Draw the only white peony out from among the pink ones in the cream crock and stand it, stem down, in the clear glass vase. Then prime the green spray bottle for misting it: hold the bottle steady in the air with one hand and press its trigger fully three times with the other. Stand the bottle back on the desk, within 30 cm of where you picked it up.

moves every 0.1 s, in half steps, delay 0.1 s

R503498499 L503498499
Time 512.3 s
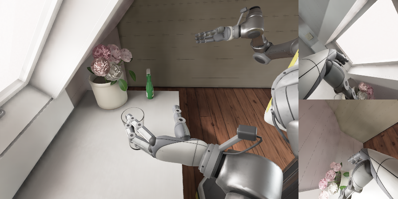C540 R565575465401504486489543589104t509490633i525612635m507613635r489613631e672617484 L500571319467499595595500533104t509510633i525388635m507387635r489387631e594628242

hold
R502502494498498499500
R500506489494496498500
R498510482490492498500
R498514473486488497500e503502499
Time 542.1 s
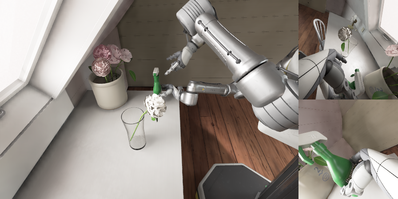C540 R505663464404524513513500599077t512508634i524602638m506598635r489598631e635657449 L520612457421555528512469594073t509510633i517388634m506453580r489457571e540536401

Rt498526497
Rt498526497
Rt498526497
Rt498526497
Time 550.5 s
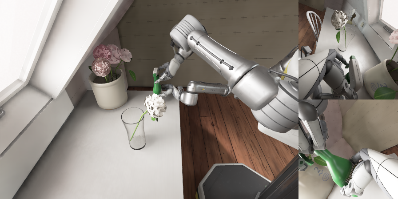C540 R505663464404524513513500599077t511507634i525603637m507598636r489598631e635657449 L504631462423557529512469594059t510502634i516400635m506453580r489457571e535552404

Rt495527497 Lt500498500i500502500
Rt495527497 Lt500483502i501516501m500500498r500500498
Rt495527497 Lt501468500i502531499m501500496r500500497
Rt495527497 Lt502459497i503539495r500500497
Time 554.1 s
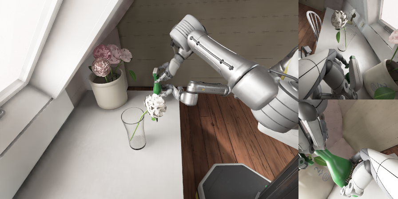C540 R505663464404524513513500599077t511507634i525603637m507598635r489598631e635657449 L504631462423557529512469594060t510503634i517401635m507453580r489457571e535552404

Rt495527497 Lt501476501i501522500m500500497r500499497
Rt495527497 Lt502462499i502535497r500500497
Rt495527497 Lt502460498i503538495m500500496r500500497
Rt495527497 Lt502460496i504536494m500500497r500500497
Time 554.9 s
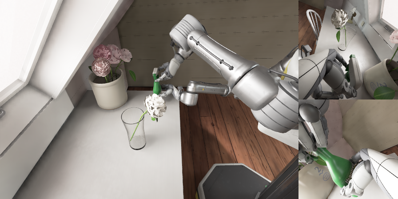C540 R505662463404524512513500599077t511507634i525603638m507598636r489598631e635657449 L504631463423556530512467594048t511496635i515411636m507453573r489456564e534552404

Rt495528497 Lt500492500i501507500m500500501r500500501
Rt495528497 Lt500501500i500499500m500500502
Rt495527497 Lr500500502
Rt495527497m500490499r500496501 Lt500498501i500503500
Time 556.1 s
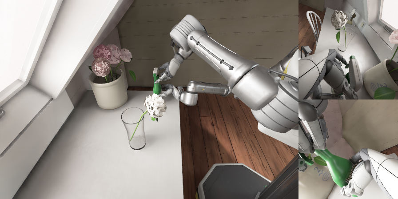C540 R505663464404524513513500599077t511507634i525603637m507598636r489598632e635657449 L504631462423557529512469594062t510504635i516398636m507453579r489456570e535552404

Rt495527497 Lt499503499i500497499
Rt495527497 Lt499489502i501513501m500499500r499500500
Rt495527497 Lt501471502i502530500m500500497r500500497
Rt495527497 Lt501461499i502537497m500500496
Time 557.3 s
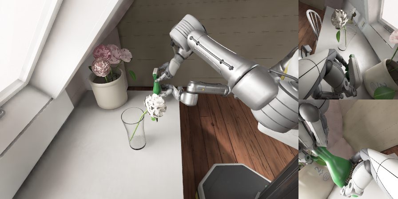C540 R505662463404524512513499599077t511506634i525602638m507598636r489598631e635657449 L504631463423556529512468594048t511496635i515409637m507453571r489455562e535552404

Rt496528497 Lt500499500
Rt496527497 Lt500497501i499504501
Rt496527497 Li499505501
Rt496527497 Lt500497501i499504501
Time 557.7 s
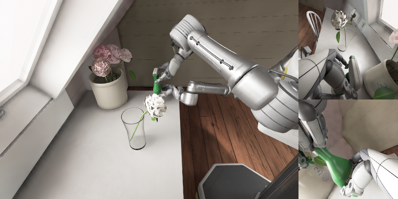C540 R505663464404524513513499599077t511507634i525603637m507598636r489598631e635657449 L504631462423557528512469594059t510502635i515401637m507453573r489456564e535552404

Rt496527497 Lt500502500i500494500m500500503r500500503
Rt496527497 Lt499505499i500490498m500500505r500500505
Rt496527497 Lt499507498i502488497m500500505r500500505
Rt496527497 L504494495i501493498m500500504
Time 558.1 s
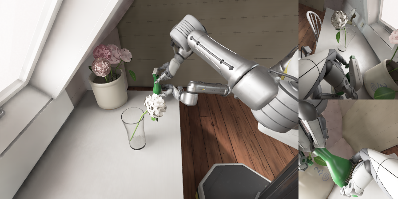C540 R505663464404524513513500599077t511507634i525603637m507598636r489598631e635657449 L504631462423557529512469594067t509507634i515395636m507453578r489456569e535552404

Rt496527497 L522482487i501494498r500500502
Rt496527497 L540464481
Rt496527497 L550438477i500496499e516450493
R501500496t496527497 L552418477e520438488
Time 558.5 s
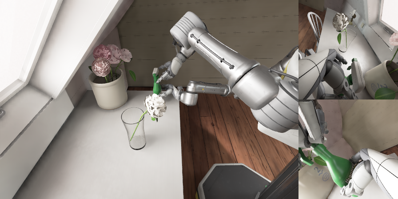C540 R505663464404524513513500599077t511507634i525603637m507598636r489598631e635657449 L510626460423556529513469594071t509510633i516393636m507453580r489456571e536545403

R501520496t496527497i500498500 L547406480
R501540498t496527497 L541410484
R501546498t496527497e499504491 L529428488
R501540498t496527497e498502493 L518452492
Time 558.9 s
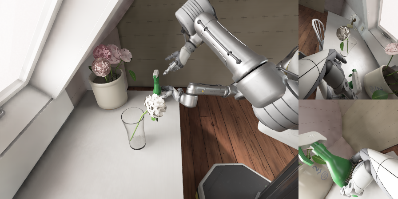C540 R505668464404524513513500599077t511507634i525603637m507598636r489598631e635659447 L519608457423557529513469594073t509510633i516388634m507453580r489456571e540532399

R503530499t496527497 L510478495
R503520499t496527497
Rt496527497
Rt496527497
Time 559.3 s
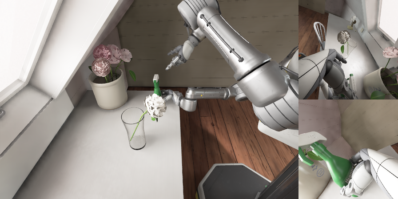C540 R505675464404524512513500599077t511507634i525603637m507598636r489598631e636659446 L521604456423557529512469594073t509510633i516388634m507453580r489456571e540530398

Rt496527497
Rt496527497
R501500498t497519499m500493500r500498500
Rt499506500i500499500m500498500r500499500
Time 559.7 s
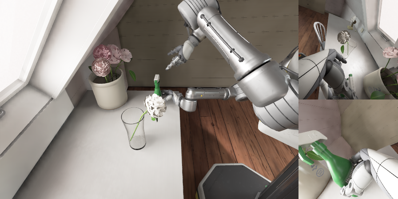C540 R505675464404524513513500599077t511507634i525603637m507598636r489598631e636659446 L521604456423557529512469594073t509510633i516388634m507453580r489456571e540530398

Rt500499500i500501500m500501500r500501500
hold
Ri500501500m500501500r500502500
Rt500499500m500501500
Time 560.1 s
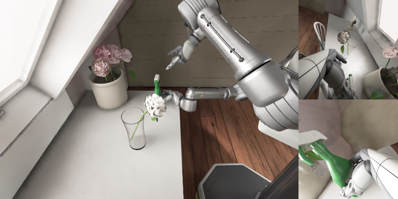C540 R505675463404524513513500599081t511505634i525604637m507599636r489599631e636659446 L521604456423557529512469594073t509510633i516388634m507453580r489456571e540530398

Rt500497500m500503500r500504500
Rt499492500i500503500m500508500r500508500 L501496496
Rt498487500i500505499m500510500r500510500
Rt498488499i500507498m499509500r500509500
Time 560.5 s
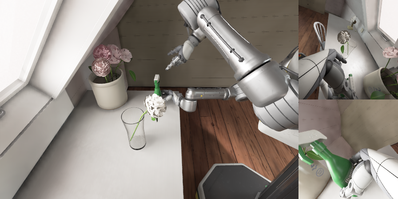C540 R505675464404524513513500599090t510499634i525605637m507606636r489606632e636659446 L521604456423557529512469594073t509510633i516388634m507453580r489456571e540530398

Rt499494499
Ri500503499
R505496498i500502499
R526492495
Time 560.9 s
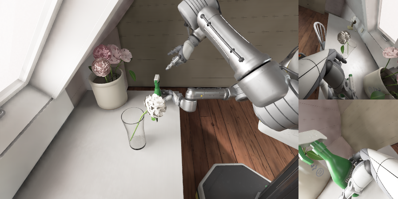C540 R505675463404524513513500599104t509490633i525611635m506612636r489613632e636660446 L521604456423557529512469594073t509510633i516388634m507453580r489456571e540530398

R549486491
R569482488r499500500 L501498498
R579478486
R585478486
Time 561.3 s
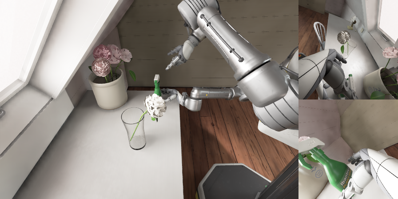C540 R518671462404525513513500599104t509490633i525612635m506612636r488613632e648662448 L521604456423557529512469594073t509510633i516388634m507453580r489456571e540530398

R581478487
R563482488
R542488493e535498509
R519494495
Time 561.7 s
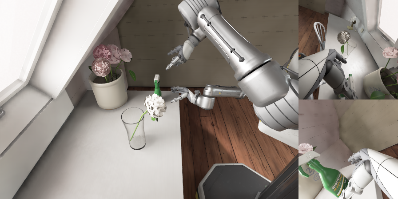C540 R531668460404525513513500599104t509490633i525612635m506612636r488613632e661663449 L521604456423557529512469594073t509510633i516388634m507453580r489456571e540530398

hold
hold
hold
hold
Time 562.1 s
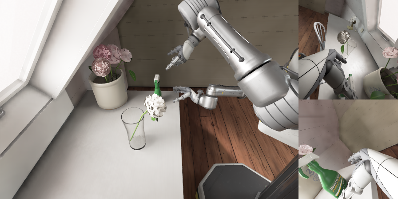C540 R532668460404524513513500599104t509490633i525612635m506612636r488613632e661663449 L521604456423557529512469594073t509510633i516388634m507453580r489456571e540530398

R501498498
hold
hold
hold
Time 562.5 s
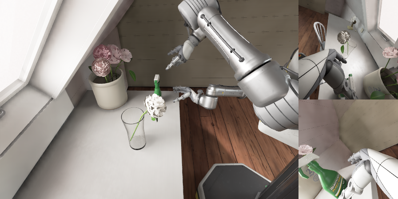C540 R533668460404524513513500599104t509490633i525612635m506612636r488613632e662663449 L521604456423557529512469594073t509510633i516388634m507453580r489456571e540530398

hold
hold
hold
hold
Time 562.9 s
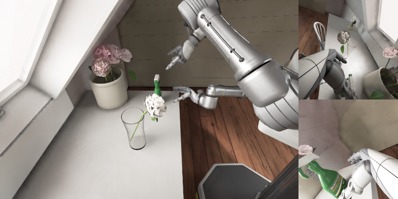C540 R533668460404524513513500599104t509490633i525612635m506612636r488613632e662663449 L521604456423557529512469594073t509510633i516388634m507453580r489456571e540530398

hold
hold
hold
hold
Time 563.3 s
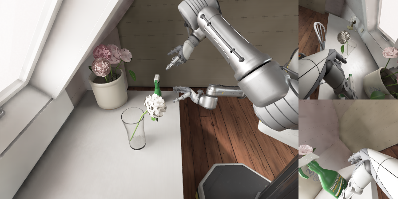C540 R533668460404524513513500599104t509490633i525612635m506612636r488613632e662663449 L521604456423557529512469594073t509510633i516388634m507453580r489456571e540530398

hold
hold
hold
hold
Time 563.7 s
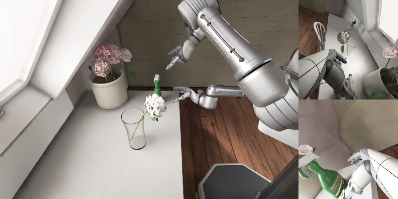C540 R533668460404524513513500599104t509490633i525612635m506612636r488613632e662663449 L521604456423557529512469594073t509510633i516388634m507453580r489456571e540530398

done
